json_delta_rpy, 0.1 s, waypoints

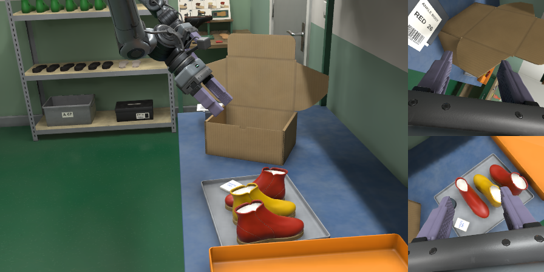R 265 -467 297, 61 -38 -70, -53 -85 -1, 70. L 356 187 281, 42 -74 -53, 26 -46 85, 68. Base. Camera 0 -1460 653, 20 90 -39, 97 -23 -4

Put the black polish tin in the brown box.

{"right": {"position": {"x": 17.1, "y": 13.6, "z": -17.3}, "rotation": {"roll": -0.2, "pitch": 0.5, "yaw": -7.8}}, "left": {"position": {"x": 0.1, "y": 0.1, "z": -0.7}, "rotation": {"roll": 0.3, "pitch": 0.1, "yaw": -0.2}}, "base": {"forward": -0.1, "left": 0.5, "turn_left": 0.0}}
